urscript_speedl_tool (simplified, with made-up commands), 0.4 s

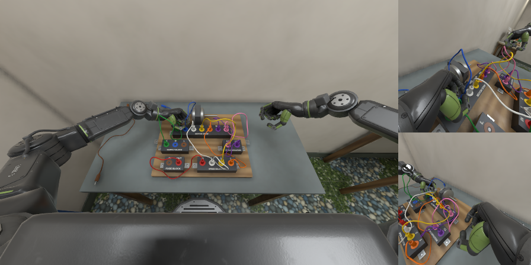R 263 435 337, -54 80 -24, -40 1 92, 12, tips 17 28 106, 17 66 108, 6 44 74, -10 41 66, -21 39 60. L -58 520 382, 63 66 -41, -56 2 -83, 0, tips 18 -36 105, 19 -51 106, 7 -43 69, -10 -41 61, -21 -40 55. Base. Head 0 56. Camera 587, 0 83 56, 100 0 0

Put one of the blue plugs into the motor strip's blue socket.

right: speedl(in_tool([0.001, -0.003, 0.000, 0.00, 0.00, 0.00]), a=5)
right: rq_move(224)
right: set_thumb([0.000, 0.000, 0.000])
right: set_index([0.000, 0.000, 0.000])
right: set_middle([0.000, 0.000, 0.000])
right: set_ring([0.000, 0.000, 0.000])
right: set_little([0.000, 0.000, 0.000])
left: speedl(in_tool([0.002, -0.003, -0.001, 0.01, 0.00, 0.01]), a=5)
left: rq_move(255)
left: set_thumb([0.001, -0.003, -0.001])
left: set_index([0.002, 0.006, -0.005])
left: set_middle([0.000, 0.000, -0.003])
left: set_ring([0.000, 0.000, 0.000])
left: set_little([0.000, 0.000, 0.000])
set_base([0.000, 0.000, 0.000])
set_head([0.00, 0.00])
